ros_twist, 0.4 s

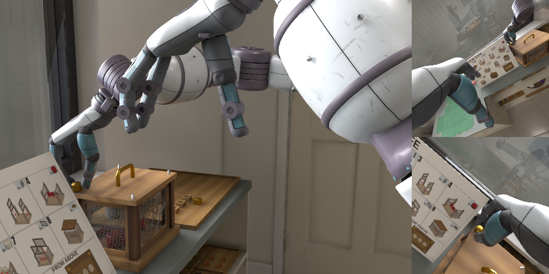R 838 225 191, -3 -1 -100, 99 16 -3, 19, tips 22 38 153, 34 77 155, 9 78 154. L 459 546 411, 0 1 -100, -100 2 0, 119, tips 21 14 152, 30 -130 154, 6 -130 154. Base. Camera 230 1171 543, 30 -93 -23, -95 -31 0

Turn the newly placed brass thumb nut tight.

right_twist: {linear: {x: 0.000, y: 0.001, z: -0.001}, angular: {x: -0.01, y: 0.01, z: -0.59}}
right_gripper: {position: 0.003}
right_thumb: {thumb_x: 0.002, thumb_y: 0.020, thumb_z: -0.005}
right_index: {index_x: -0.002, index_y: -0.001, index_z: -0.001}
right_middle: {middle_x: 0.000, middle_y: -0.003, middle_z: -0.003}
left_twist: {linear: {x: 0.000, y: 0.000, z: 0.000}, angular: {x: 0.00, y: 0.00, z: 0.00}}
left_gripper: {position: 0.119}
left_thumb: {thumb_x: 0.000, thumb_y: 0.000, thumb_z: 0.000}
left_index: {index_x: 0.000, index_y: 0.000, index_z: 0.000}
left_middle: {middle_x: 0.000, middle_y: 0.000, middle_z: 0.000}
cmd_vel: {linear: {x: 0.000, y: 0.000}, angular: {z: 0.000}}
